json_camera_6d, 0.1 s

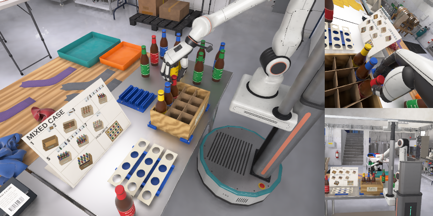R 64 -152 1046, -1 71 70, -96 19 -20, 20, tips 21 46 176, 34 87 178, 8 89 178, -14 61 79, -31 59 72. Base. Camera 859, 0 -70 -71
{"arm": {"position": [0.064, -0.152, 1.046], "rotation": [0.278, 0.676, -0.682, -0.961, 0.189, -0.204], "gripper": 0.020, "thumb": [0.021, 0.046, 0.176], "index": [0.034, 0.087, 0.178], "middle": [0.008, 0.089, 0.178], "ring": [-0.014, 0.061, 0.079], "little": [-0.031, 0.059, 0.072]}, "base": [0.000, 0.000, 0.000]}

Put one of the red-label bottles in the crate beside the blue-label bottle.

{"arm": {"position": [0.064, -0.151, 1.046], "rotation": [0.278, 0.676, -0.682, -0.961, 0.189, -0.204], "gripper": 0.021, "thumb": [0.021, 0.045, 0.176], "index": [0.034, 0.088, 0.178], "middle": [0.008, 0.090, 0.178], "ring": [-0.014, 0.061, 0.079], "little": [-0.030, 0.059, 0.073]}, "base": [0.000, 0.000, 0.000]}
